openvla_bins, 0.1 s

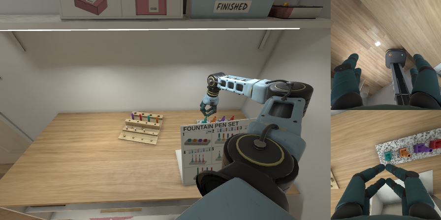R 254 15 777, 0 74 67, 98 13 -14, 0, tips 18 -9 131, 19 6 130, -19 7 131, -19 -8 131. L -476 167 255, 0 75 66, 70 -47 54, 112, tips 19 66 131, 19 -66 131, -19 -66 131, -19 66 131. Base. Head -46 41. Camera 680, 0 -75 -66

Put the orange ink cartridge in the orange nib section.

110 132 127 128 128 128 37 128 128 128 128 128 128 128 128 128 128 128 128 128 129 127 128 128 128 255 128 128 128 128 128 128 128 128 128 128 128 128 128 128 128 128 128
